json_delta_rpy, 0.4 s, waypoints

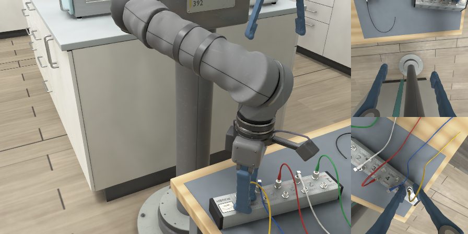R 705 -270 53, 0 0 -100, 64 -77 0, 20. L 416 2 262, 0 0 -100, -24 -97 0, 124. Camera 1103 -607 546, -77 37 -52, 43 90 -1

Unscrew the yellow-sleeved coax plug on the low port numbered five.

{"right": {"position": {"x": 0.1, "y": 0.0, "z": 0.2}, "rotation": {"roll": 0.0, "pitch": 0.0, "yaw": -24.2}}, "left": {"position": {"x": 0.0, "y": 0.1, "z": 0.0}}}
